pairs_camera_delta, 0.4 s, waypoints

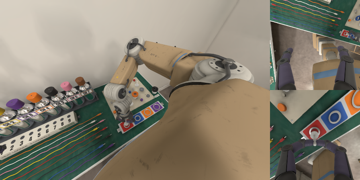R -57 209 592, 0 63 78, 99 12 -9, 3, tips 0 -11 129, 0 9 130. L -330 164 144, 0 63 77, 65 -59 48, 126, tips 0 75 146, 0 -74 147. Base. Head -49 51. Camera 664, 0 -63 -77

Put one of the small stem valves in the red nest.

R: position x=+0 y=+9 z=+12 rotation rx=-0.1 ry=-0.1 rz=+0.0 grip=-3 thumb thumb_x=+0 thumb_y=+6 thumb_z=-3 index index_x=+0 index_y=-9 index_z=-5 | L: position x=+0 y=+0 z=+0 rotation rx=+0.0 ry=+0.0 rz=+0.0 | base forward=+0 left=+0 turn_left=+0.0
